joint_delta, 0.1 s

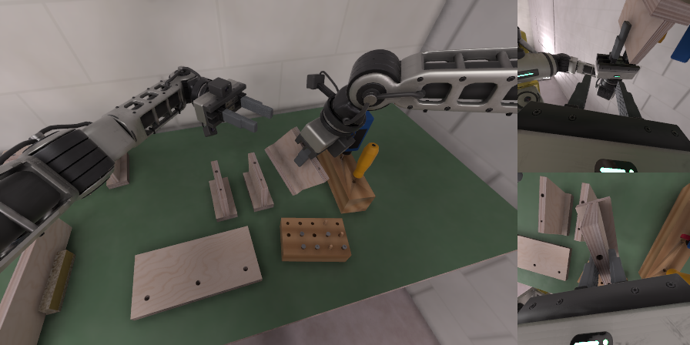R joints 97 42 -105 111 -95 59 29, 450 -96 190, 21 28 -94, 66 -74 -7, 17. L joints 65 12 -59 40 -36 103 86, 473 2 274, -58 -82 0, 82 -58 0, 42. Torso joints 466. Base. Head 0 50. Camera 117 0 535, 64 1 -77, 1 -100 0

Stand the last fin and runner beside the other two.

R494426481394554547509483 L499500500501500499500500 B500500500 E501500
